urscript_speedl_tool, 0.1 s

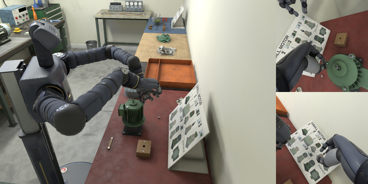R 74 559 834, 34 94 7, 87 -34 36, 7, tips 15 31 124, 15 63 125, 6 43 74, -10 40 66, -22 39 60. L 19 680 973, -1 100 0, -59 0 80, 1, tips 16 -35 124, 16 -57 126, 6 -45 63, -10 -43 55, -22 -42 51. Base. Camera 873, -1 54 84, 100 1 0

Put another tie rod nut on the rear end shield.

speedl(in_tool([0.000, 0.000, 0.000, 0.00, 0.00, 0.00]), a=5) # right
rq_move(236) # right
set_thumb([0.000, 0.000, 0.000]) # right
set_index([0.000, 0.000, 0.000]) # right
set_middle([0.000, 0.000, 0.000]) # right
set_ring([0.000, 0.000, 0.000]) # right
set_little([0.000, 0.000, 0.000]) # right
speedl(in_tool([0.000, -0.001, 0.017, 0.00, 0.00, 0.00]), a=5) # left
rq_move(255) # left
set_thumb([0.000, 0.000, 0.000]) # left
set_index([0.000, 0.000, 0.000]) # left
set_middle([0.000, 0.000, 0.000]) # left
set_ring([0.000, 0.000, 0.000]) # left
set_little([0.000, 0.000, 0.000]) # left
set_base([0.000, 0.000, 0.00])
